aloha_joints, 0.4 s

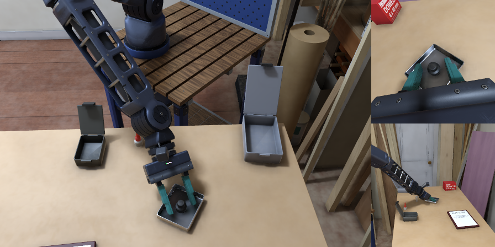R joints -13 49 49 110 29 -20 115, 643 596 21, 31 73 -61, 92 -39 0, 50. Camera 926 868 718, -51 -47 -72, -68 74 0
[-0.225, 0.863, 0.863, 1.917, 0.499, -0.341, 2.006, 0.46]

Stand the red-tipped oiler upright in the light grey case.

[-0.129, 0.748, 0.923, 2.038, 0.531, -0.338, 2.040, 0.46]
